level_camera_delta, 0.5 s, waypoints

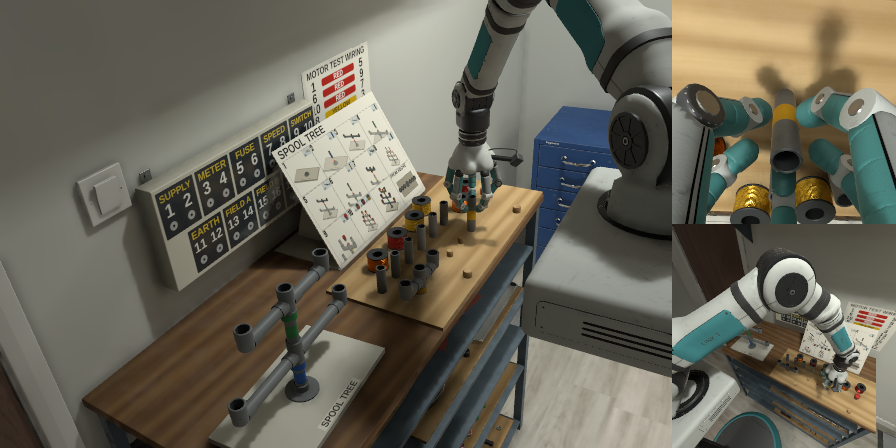R 246 683 1227, 0 100 -1, -99 0 -11, 37, tips 0 -27 146, 25 -8 146, 15 21 146, -16 21 147, -25 -8 146. Base. Camera 767, -5 50 86, 100 10 0

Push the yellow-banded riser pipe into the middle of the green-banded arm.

R500506500500500500492t500504500i496501500m498496500r503496500l504501500 B500500500
